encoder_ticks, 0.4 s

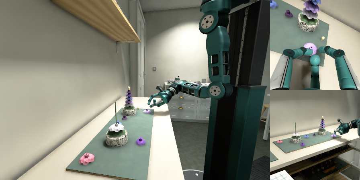R joints 73 -17 112 66 -96 34, 339 -202 889, 73 -32 -61, -46 -88 -9, 23, tips 0 -16 144, 18 11 152, 19 -11 99. Torso joints 736. Camera 628 578 1149, -22 -96 -18, -97 22 -1
2878,1858,3324,2800,960,2432,23,0,-16,144,18,11,152,19,-11,99,736

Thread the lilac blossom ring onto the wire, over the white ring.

2821,1864,3280,2795,1027,2421,23,0,-16,143,18,11,153,19,-11,100,736
